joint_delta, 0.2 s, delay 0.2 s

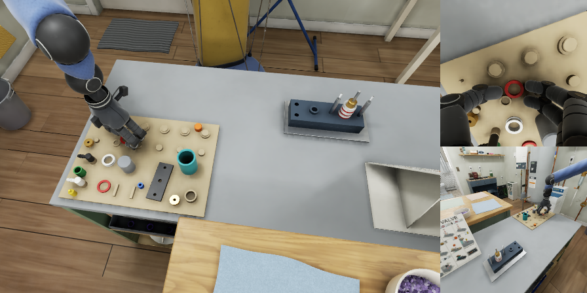R joints 103 61 -124 95 -67 4 79, 732 -549 19, 0 0 -100, 71 70 0, 38, tips 0 -31 158, 15 29 160, -15 29 161. Torso joints 672. Base. Camera 1214 -357 704, -47 11 -88, 26 96 -2

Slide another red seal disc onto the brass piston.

R493501500499507496499499t500500500i500500500m500499500 B500500500
